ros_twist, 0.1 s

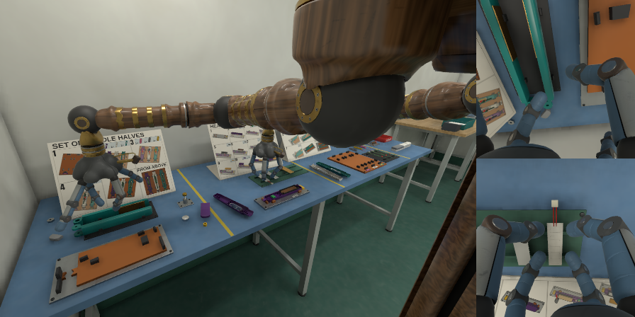R 708 -32 842, 0 0 -100, 60 80 0, 52, tips 0 -36 179, 35 0 178, 0 36 179, -36 0 179. L 599 643 914, 0 0 -100, -70 -71 0, 47, tips 0 34 179, 146 0 157, 0 -33 179, -144 0 159. Base. Camera -125 494 1339, 84 -38 -39, -40 -91 2

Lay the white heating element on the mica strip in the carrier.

right_twist: {linear: {x: -0.002, y: 0.002, z: -0.051}, angular: {x: 0.00, y: 0.00, z: 0.00}}
right_gripper: {position: 0.052}
right_thumb: {thumb_x: 0.000, thumb_y: 0.000, thumb_z: 0.000}
right_index: {index_x: 0.000, index_y: 0.000, index_z: 0.000}
right_middle: {middle_x: 0.000, middle_y: 0.000, middle_z: 0.000}
right_ring: {ring_x: 0.000, ring_y: 0.000, ring_z: 0.000}
left_twist: {linear: {x: 0.000, y: 0.000, z: 0.000}, angular: {x: 0.00, y: 0.00, z: 0.00}}
left_gripper: {position: 0.047}
left_thumb: {thumb_x: 0.000, thumb_y: 0.000, thumb_z: 0.000}
left_index: {index_x: 0.000, index_y: 0.000, index_z: 0.000}
left_middle: {middle_x: 0.000, middle_y: 0.000, middle_z: 0.000}
left_ring: {ring_x: 0.000, ring_y: 0.000, ring_z: 0.000}
cmd_vel: {linear: {x: 0.000, y: 0.000}, angular: {z: 0.00}}
